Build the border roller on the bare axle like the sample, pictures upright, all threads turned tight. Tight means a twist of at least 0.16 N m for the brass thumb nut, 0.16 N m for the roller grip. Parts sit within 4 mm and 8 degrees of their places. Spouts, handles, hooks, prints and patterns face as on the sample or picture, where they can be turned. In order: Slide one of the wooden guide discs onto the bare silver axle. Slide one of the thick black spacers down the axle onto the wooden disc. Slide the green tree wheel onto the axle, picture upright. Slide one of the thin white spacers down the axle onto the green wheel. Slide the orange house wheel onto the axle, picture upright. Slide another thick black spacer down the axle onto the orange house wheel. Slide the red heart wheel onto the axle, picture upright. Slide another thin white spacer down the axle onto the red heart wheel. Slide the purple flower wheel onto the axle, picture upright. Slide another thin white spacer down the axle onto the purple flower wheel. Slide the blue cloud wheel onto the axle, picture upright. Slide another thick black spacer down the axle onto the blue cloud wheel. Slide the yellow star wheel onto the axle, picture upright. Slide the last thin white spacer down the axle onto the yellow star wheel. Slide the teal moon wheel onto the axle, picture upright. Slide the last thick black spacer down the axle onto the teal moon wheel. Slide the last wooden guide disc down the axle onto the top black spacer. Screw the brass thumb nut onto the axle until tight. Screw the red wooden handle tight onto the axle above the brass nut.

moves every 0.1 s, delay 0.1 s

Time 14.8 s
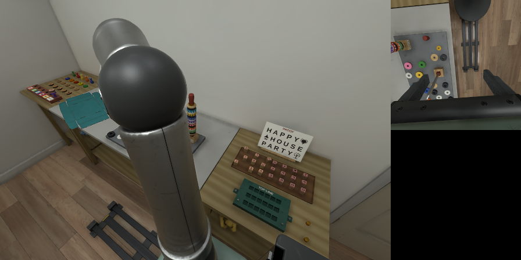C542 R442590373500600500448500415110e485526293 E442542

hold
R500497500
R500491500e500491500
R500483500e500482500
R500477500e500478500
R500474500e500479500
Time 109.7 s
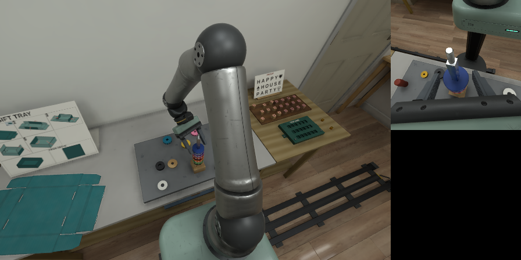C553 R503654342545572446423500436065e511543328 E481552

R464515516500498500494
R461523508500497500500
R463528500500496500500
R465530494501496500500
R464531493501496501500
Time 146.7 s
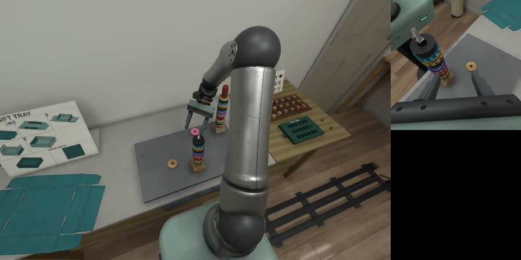C553 R496651361467571438412500548062e530545332 E481552

R472539492501501500500
R473539488
R474539485500501500500
R475538483
R477537481501501500500
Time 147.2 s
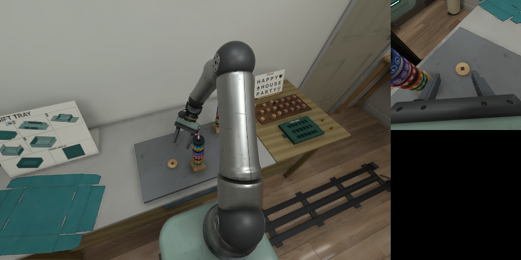C553 R481673355466571439413500549062e523557342 E481552

R478536480
R482529484500501500500
R487521488
R494511494
hold
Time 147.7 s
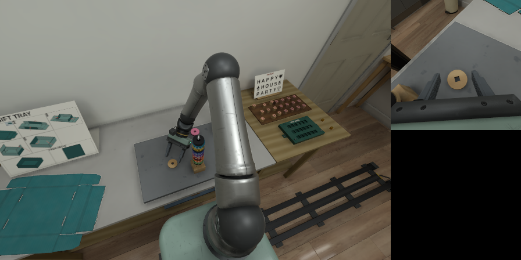C553 R471689346466572439413500550062e517567348 E481552

R500499500
hold
hold
hold
R498510497
R496520495
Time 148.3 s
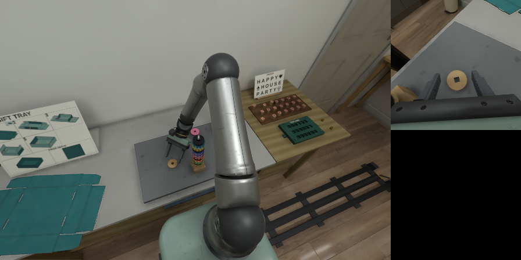C553 R471690346465572440413500550062e517568349 E481552

R497520496
R499513498
R500507499
R500504500
hold
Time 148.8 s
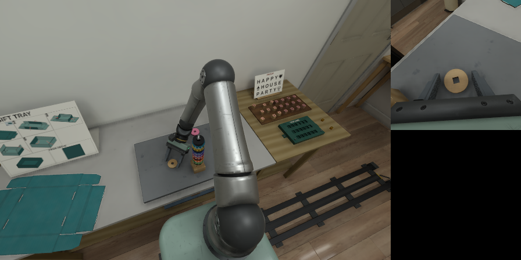C553 R470697344465572439413500550062e516573352 E481552

hold
R500500500500500500476
hold
hold
hold
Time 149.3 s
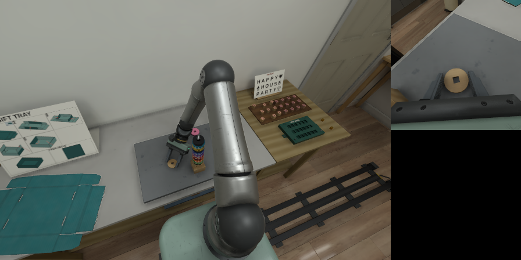C553 R470698345465572439413500550049e516574352 E481552

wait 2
R501486500500499500500
R502471501500498500500
R505458501500495500500
R508450502500492500500
R511447502500489500500
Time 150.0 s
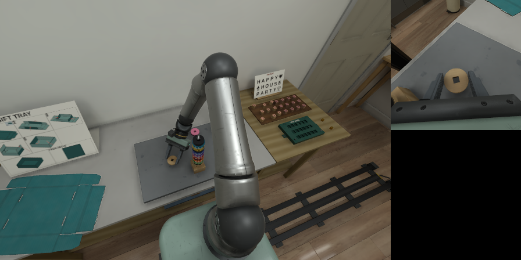C553 R471686345468572438411500546049e516565347 E481552

R513448502499486500500
R515448502499485500500
R516448501499485500500
R515447501500485500500
R515448500500485500500
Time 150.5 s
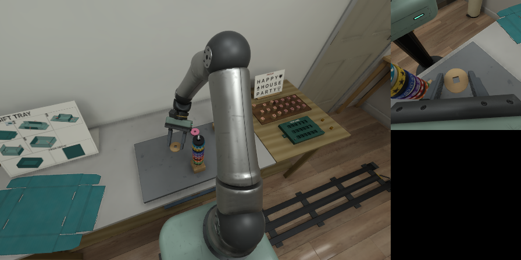C553 R478657346484572433403500523049e517547333 E481552

R516448497499486500500
R519450496499486500500
R529458494499485499500
R538468492499486499500
R539482491499488500500
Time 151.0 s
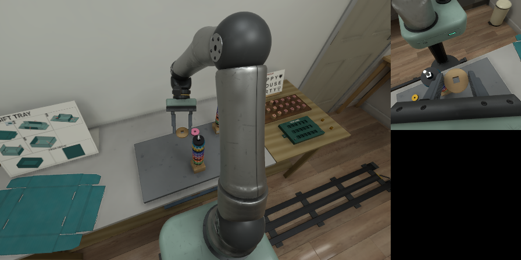C553 R489629344503572431400500495049e520535318 E481552

R533495492500492500500e511493489
R518500496500496500500
hold
hold
R500501500
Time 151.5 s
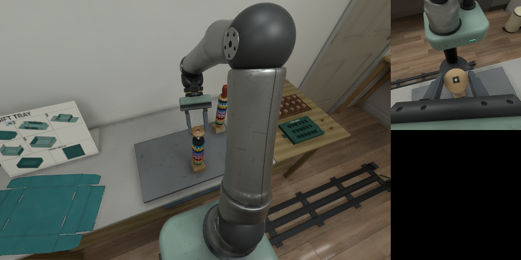C553 R503625341512572432402500483049e524531312 E481552

hold
R501502499
R501506498
R502511498
R501515499
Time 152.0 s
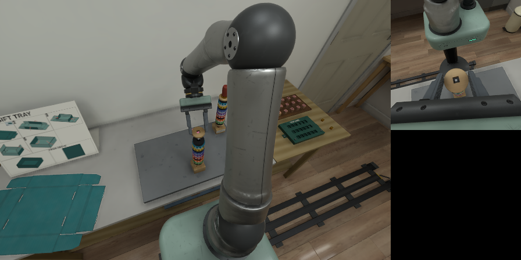C553 R503626341512572432401500483049e524531313 E481552

R500517499
R500517499
R500514500
R500508501
R500503501500500500514
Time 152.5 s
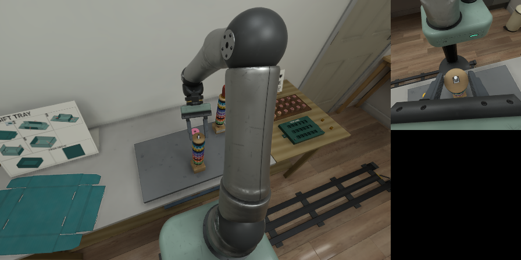C553 R504635340512572431401500483049e523534317 E481552

hold
hold
hold
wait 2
R500501511502501500500
R501504524505503500500
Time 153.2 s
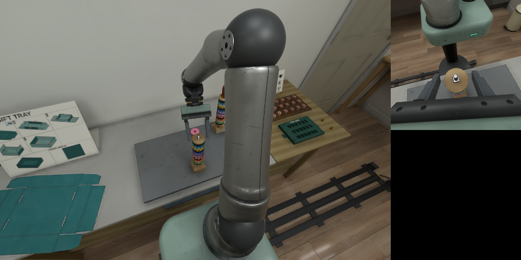C553 R504635341512572432401500483063e523534318 E481552

R508515531513510501500
R517527531522516502484
R525534523527520500500
R529538516529522498500
R530539508526520497500
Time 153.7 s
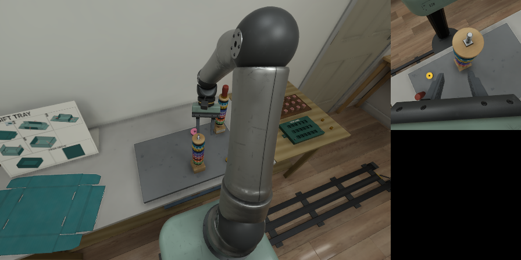C553 R512648356497592460400501510047e527533316 E481552

R531539503521516496500
R530539499516513496500
R529539496513511496500
R529539495509509496500
R529539494506507497500
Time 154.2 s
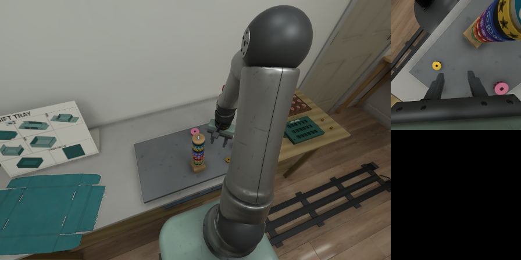C553 R529671356497600493407500537047e531532314 E481552

R529539492505506498500
R527537490503505499500
R521529492502504499500
R515519495
R507509497
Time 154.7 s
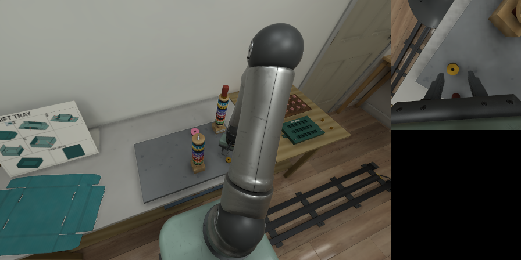C553 R543690351500600500411500546047e540544329 E481552

R502503499
hold
hold
R499510500
R499519500
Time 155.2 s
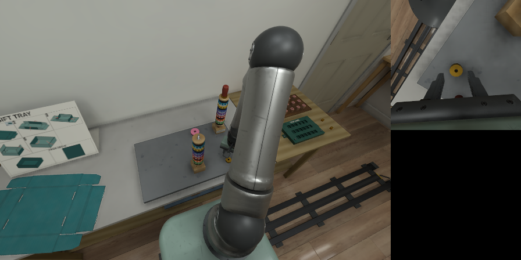C553 R544692351500600500411500546047e540544330 E481552

R499519500
R500513500
R500508500
R500504501500500500471
hold
